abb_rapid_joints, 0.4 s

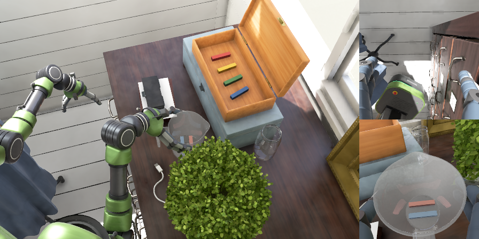R joints -15 12 126 143 80 -43, 575 -282 1070, 30 -80 -52, -94 -35 0, 110, tips 0 -63 146, 12 65 147, -12 62 147. L joints 6 40 44 39 -71 103, 721 222 754, 1 0 -100, 47 -88 1, 126, tips 0 75 145, 12 -74 147, -12 -74 147. Torso joints 571. Camera 3 -452 2152, 48 16 -86, 31 -95 0
T_ROB_R: MoveAbsJ [-14.5,12.2,126.5,143.5,80.3,-43.4], vmax, fine, tool0;
T_ROB_R: g_MoveTo 109.6;
T_ROB_R: Set_thumb [0.0,-63.2,145.7];
T_ROB_R: Set_index [11.5,64.6,146.5];
T_ROB_R: Set_middle [-11.5,62.3,147.0];
T_ROB_L: MoveAbsJ [6.1,39.9,44.4,39.3,-71.0,103.0], vmax, fine, tool0;
T_ROB_L: g_MoveTo 126.1;
T_ROB_L: Set_thumb [0.0,75.2,145.4];
T_ROB_L: Set_index [11.5,-74.1,146.5];
T_ROB_L: Set_middle [-11.5,-74.1,146.5];
Set_torso [571.5];

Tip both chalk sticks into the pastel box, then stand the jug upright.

T_ROB_R: MoveAbsJ [-15.4,22.3,130.2,143.3,91.6,-51.2], vmax, fine, tool0;
T_ROB_R: g_MoveTo 94.8;
T_ROB_R: Set_thumb [0.0,-37.3,147.5];
T_ROB_R: Set_index [11.5,40.5,149.6];
T_ROB_R: Set_middle [-11.5,39.4,149.0];
T_ROB_L: MoveAbsJ [6.1,39.8,44.5,39.3,-71.0,103.1], vmax, fine, tool0;
